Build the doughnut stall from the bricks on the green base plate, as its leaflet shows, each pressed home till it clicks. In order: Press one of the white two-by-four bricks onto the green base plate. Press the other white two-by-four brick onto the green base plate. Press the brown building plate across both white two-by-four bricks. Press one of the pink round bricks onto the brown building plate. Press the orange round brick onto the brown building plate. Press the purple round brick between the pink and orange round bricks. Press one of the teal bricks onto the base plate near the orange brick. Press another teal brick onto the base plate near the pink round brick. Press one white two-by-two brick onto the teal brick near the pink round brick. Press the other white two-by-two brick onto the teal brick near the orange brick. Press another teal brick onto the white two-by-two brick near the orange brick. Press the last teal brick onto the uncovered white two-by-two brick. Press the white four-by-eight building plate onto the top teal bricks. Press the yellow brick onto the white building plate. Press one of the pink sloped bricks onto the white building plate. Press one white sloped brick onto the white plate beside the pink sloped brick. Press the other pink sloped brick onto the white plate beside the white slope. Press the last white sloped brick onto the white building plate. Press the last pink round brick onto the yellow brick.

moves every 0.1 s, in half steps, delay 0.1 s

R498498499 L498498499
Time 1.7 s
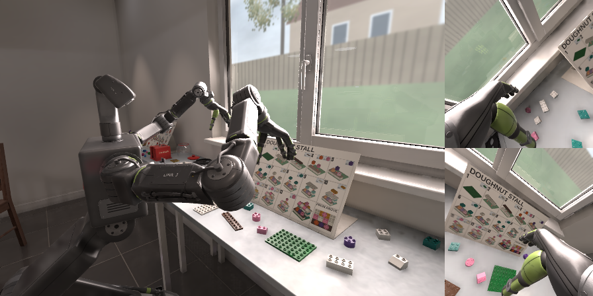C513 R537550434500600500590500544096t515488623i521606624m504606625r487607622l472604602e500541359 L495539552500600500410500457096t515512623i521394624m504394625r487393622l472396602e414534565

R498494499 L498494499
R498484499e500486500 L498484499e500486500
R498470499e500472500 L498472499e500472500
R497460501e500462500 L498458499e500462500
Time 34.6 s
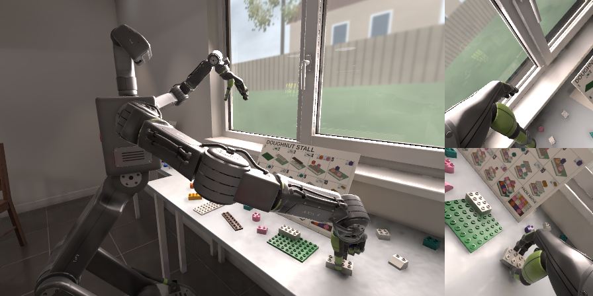C513 R576611388500600500553500585030t515522624i524567625m506567626r490540566l478539559e497535352 L515502557500600500407500463096t515512623i521394624m504394625r487393622l472396602e436497576

Rt502525493i498492497m499489495r500500497l501500497
R498494501t504534489i498487496m499485494
R498480501t503531489i498486495m499485494r500500497
R496462505t503531489i498485495m499484494r500500497l501501497
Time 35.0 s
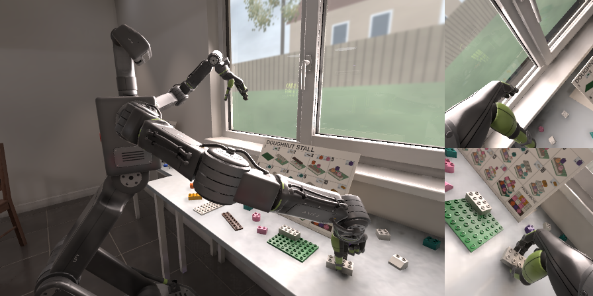C513 R576611388500600500553500585026t515525624i523566625m506566625r490540564l479539557e497535352 L516502557500600500407500463096t515512623i521394624m504394625r487393622l472396602e436497576

R488448522500506500500t503530489
R476446541500514500500r500500497
R465454559500520500500r500501497l500500498
R457468573500524500500
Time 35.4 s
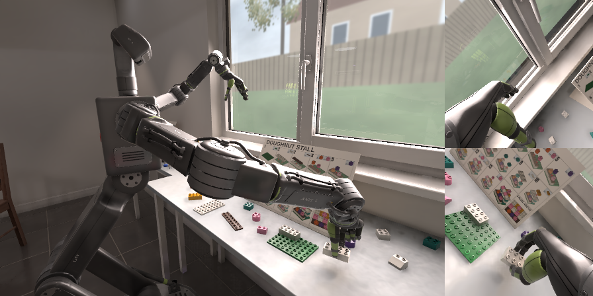C513 R573602392500600500557500582026t515526624i523567625m505566625r490540561l479540554e494530348 L516502557500600500407500463096t515512623i521394624m504394625r487393622l472396602e436497576

R456476579502526499500
R456480577502526499500t502530489r500501498l500501498
R468500557502520501500
R480520536502512501500
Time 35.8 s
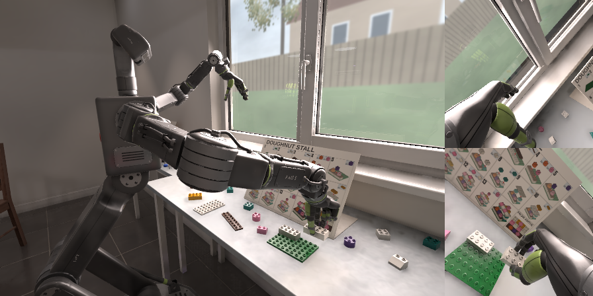C513 R564596408501600500571500571026t515526624i523567625m505566625r490541558l479540553e491526344 L515502557500600500407500463096t515512623i521394624m504394625r487393622l472396602e436497576

R489524516499506502500r499501499l500501499e510502509
R495514505
hold
hold
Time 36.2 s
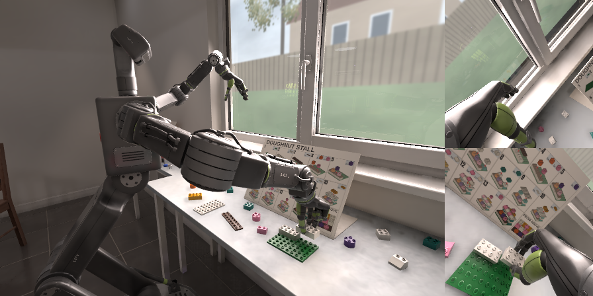C513 R562600413500600500575500566026t515526624i523566625m505566625r490542556l478542551e493526346 L516502557500600500407500463096t515512623i521394624m504394625r487393622l472396602e436497576

hold
hold
hold
R501502496500496500500
R502510494501494498500
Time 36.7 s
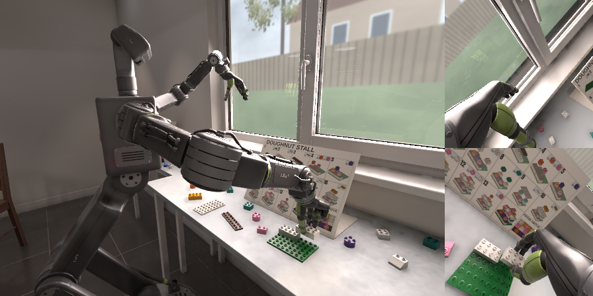C513 R562601413500600500575500566026t515526624i523566625m505566625r490542556l478542551e493526346 L515502557500600500407500463096t515512623i521394624m504394625r487393622l472396602e436497576

R499526496501496498500
R498538499500498500500t501530489r500501499
R498528501
R495512503
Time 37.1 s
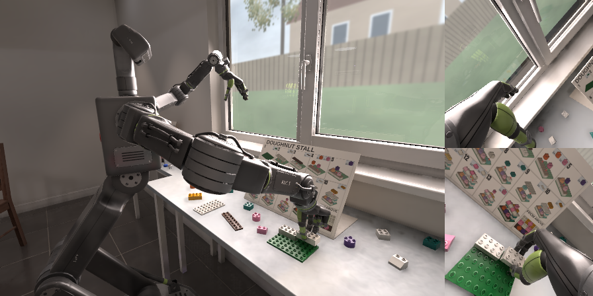C513 R562607412500600500573500569026t514526624i523566625m505566625r490542556l478542551e494529347 L515502557500600500407500463096t515512623i521394624m504394625r487393622l472396602e436497576

R498504501
R498502501
R499502504
R501502504
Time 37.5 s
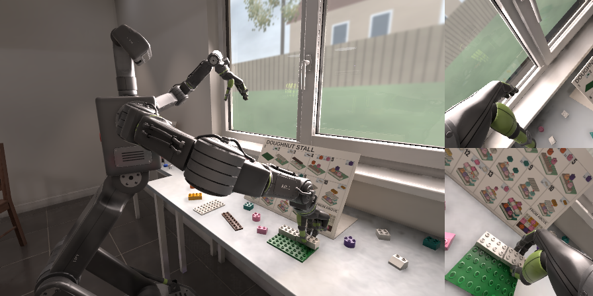C513 R562608412500600500573500569025t514526624i523566625m505566625r490543556l478542551e494529348 L515502557500600500407500463096t515512623i521394624m504394625r487393622l472396602e436497576

R496502505
R491502502
R490502497
R494502492
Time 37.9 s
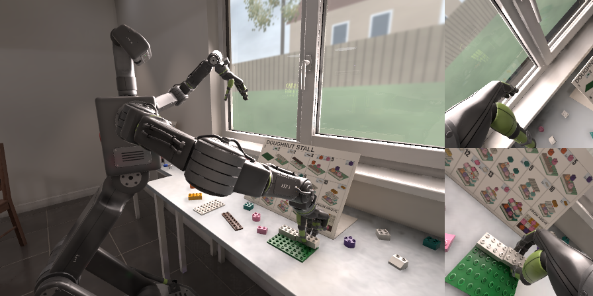C513 R562608413500600500573500569025t513526624i523566625m505566625r490543556l478542551e494529348 L516502557500600500407500463096t515512623i521394624m504394625r487393622l472396602e436497576

R498502491
R504504493
R501512496
R496520499498500501500
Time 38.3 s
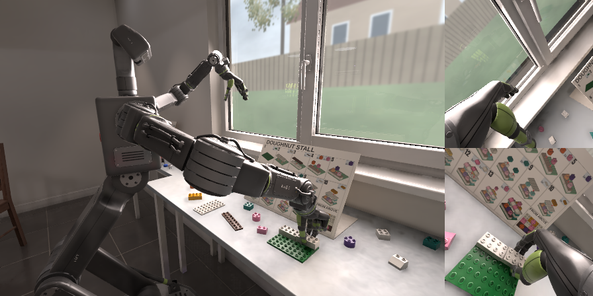C513 R562609412500600500573499569025t513526624i523566625m505566625r490543556l478542551e494529348 L515502557500600500407500463096t515512623i521394624m504394625r487393622l472396602e436497576

R495528496497500503500
R493534494496500505500
R491536494t505531489i499486496
R492538492
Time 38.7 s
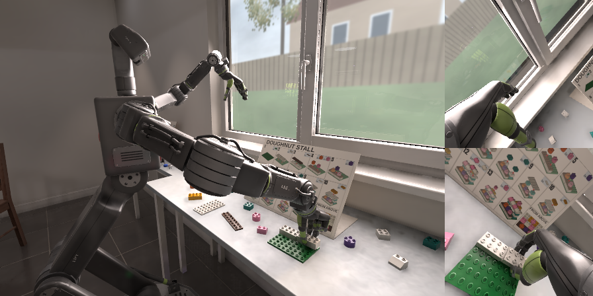C513 R562609412500600500573500568025t513525624i523565624m505565624r490543556l478542551e495530348 L515502557500600500407500463096t515512623i521394624m504394625r487393622l472396602e436497576

R492538492498498506500
hold
hold
hold
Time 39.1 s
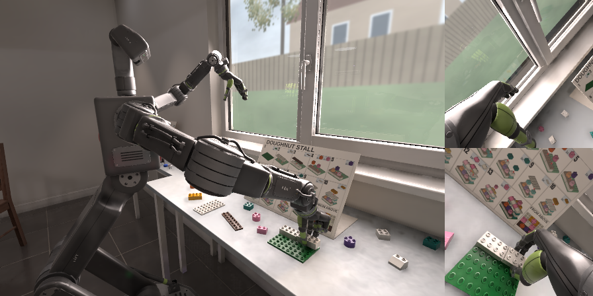C513 R563610412500600500573500569025t514524624i523565624m505564624r490543556l478542551e495530349 L515502557500600500407500463096t515512623i521394624m504394625r487393622l472396602e436497576

R495514496498500501500
R498498499500500500500
R500492500
R498488501
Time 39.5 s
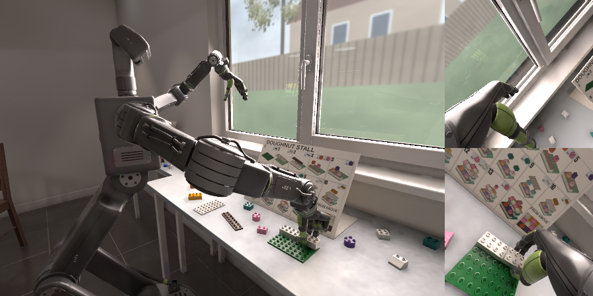C513 R563609412500600500572500569026t514524624i523565625m505565624r490543556l478542551e495530348 L515502557500600500407500463096t515512623i521394624m504394625r487393622l472396602e436497576

R496488501
R496490501
hold
hold
